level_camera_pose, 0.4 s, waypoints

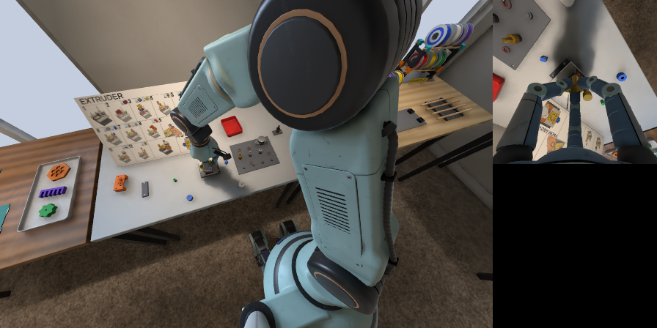R -141 556 310, 0 100 1, -83 0 -56, 11, tips 0 -13 146, 12 6 147, -12 7 146. Base. Head -17 61. Camera 1450, 0 88 48, 100 0 0
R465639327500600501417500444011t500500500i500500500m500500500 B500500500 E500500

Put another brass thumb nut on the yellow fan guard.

R465639327500600501400500500000t500507496i490494495m510494495
